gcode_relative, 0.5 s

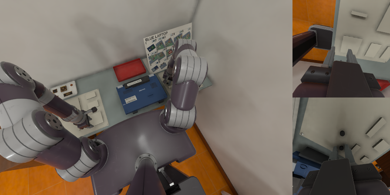R 393 -392 21, 0 0 -100, -71 -70 0, 24. L 284 249 102, 0 0 -100, 100 0 0, 40. Base. Camera -3 -25 862, 37 -16 -91, -40 -92 0

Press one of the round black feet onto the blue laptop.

T1 G91 G1 X-0.1 Y0.1 Z-4.3 A0.1 B0.1 C0.0 S7.0
